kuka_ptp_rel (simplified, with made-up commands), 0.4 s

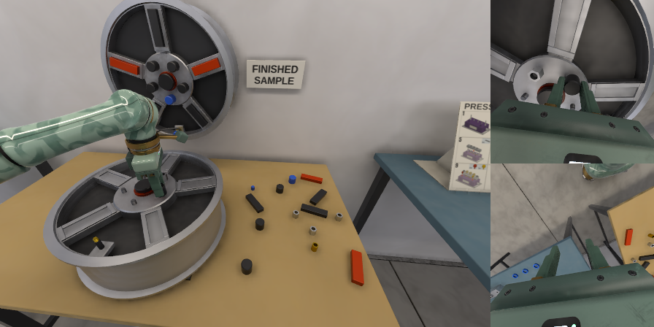R joints 115 84 -76 116 163 -147 94, 390 -421 282, 1 0 -100, 0 100 0, 50. L joints 98 73 -77 109 134 -123 -154, 464 388 187, 0 0 -100, -79 -61 0, 29. Torso joints 234. Base. Head 21 34. Camera 194 32 526, 77 30 -56, 37 -93 0

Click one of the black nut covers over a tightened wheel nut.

R: PTP_REL {A1 -0.24, A2 -0.22, A3 -0.04, A4 -0.10, A5 -0.37, A6 0.29, A7 -0.16}
L: PTP_REL {A1 0.41, A2 0.22, A3 -2.49, A4 -0.16, A5 -2.24, A6 3.01, A7 -2.15}
L: GRIP(19.0)
